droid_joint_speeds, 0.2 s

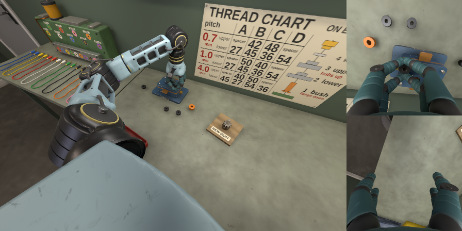R joints 168 50 -147 116 -47 87 172, 376 -249 270, -1 0 -100, 66 75 -1, 112, tips 19 -66 131, 19 66 131, -19 66 131, -19 -66 131. L joints 44 67 -32 96 -105 105 136, 462 419 89, 0 0 -100, -47 88 0, 0, tips 19 4 131, 19 -6 130, -19 -4 130, -19 4 131. Torso joints 681. Base. Head 47 52. Camera 104 56 514, 42 44 -79, 73 -68 0

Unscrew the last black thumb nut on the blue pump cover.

[0.01, 0.00, 0.00, 0.01, 0.00, 0.00, 0.00, 0.00, 0.000, 0.000, 0.000, 0.000, 0.000, 0.000, 0.000, 0.000, 0.000, 0.000, 0.000, 0.000, -0.07, 0.00, 0.07, 0.02, -0.02, 0.00, 1.13, 0.96, 0.000, 0.069, 0.021, 0.000, -0.079, 0.026, 0.000, -0.089, 0.030, 0.000, 0.089, 0.029, 0.000, 0.000, 0.000, 0.00, 0.00, 0.00]
